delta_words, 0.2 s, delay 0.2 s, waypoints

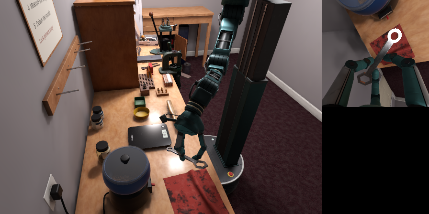R 87 561 456, -8 92 -38, 74 31 60, 31, tips 0 -13 153, 26 15 153, -26 15 152. Camera 796, 0 61 79, 100 0 0

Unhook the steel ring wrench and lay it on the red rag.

R right 20 down 7 near 8 tipaway 8 ccw 8 tipleft 11 close 14t500512494i495497498m505497499
